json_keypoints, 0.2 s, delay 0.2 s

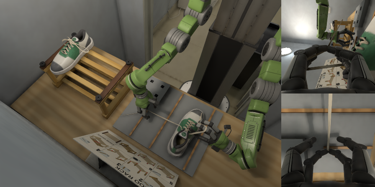R 509 -193 49, 1 24 -97, 100 2 1, 53, tips 19 -38 147, 18 31 146, -18 7 143, -18 -7 143. L 500 53 167, -2 -98 20, 0 -20 -98, 0, tips 17 3 130, 18 -7 132, -18 -40 147, -18 32 146. Base. Camera 880 50 1024, -39 -30 -87, -55 84 -4
{"right": {"points": [508.1, -221.8, 165.8, 472.7, -193.7, 48.9, 545.2, -192.3, 49.8], "thumb": [18.7, -37.7, 146.5], "index": [18.4, 30.8, 146.4], "middle": [-18.4, 7.0, 142.9], "ring": [-18.4, -7.4, 143.0]}, "left": {"points": [502.4, 170.6, 143.1, 499.6, 51.1, 157.7, 499.6, 55.1, 177.3], "thumb": [16.8, 2.8, 129.9], "index": [18.4, -6.6, 131.6], "middle": [-18.4, -40.2, 146.6], "ring": [-18.4, 32.0, 146.2]}, "base": [0.0, 0.0, 0.000]}

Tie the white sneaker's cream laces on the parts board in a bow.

{"right": {"points": [515.5, -227.0, 194.7, 481.2, -194.6, 78.5, 553.3, -186.0, 82.5], "thumb": [18.7, -37.3, 146.3], "index": [18.4, 30.9, 146.5], "middle": [-18.4, -4.0, 137.6], "ring": [-18.4, 3.6, 137.3]}, "left": {"points": [502.2, 170.7, 143.3, 499.4, 51.2, 157.8, 499.5, 55.2, 177.4], "thumb": [18.0, -13.1, 115.8], "index": [18.4, 21.5, 107.6], "middle": [-18.4, -41.9, 146.4], "ring": [-18.4, 31.7, 146.6]}, "base": [0.0, -0.1, 0.000]}
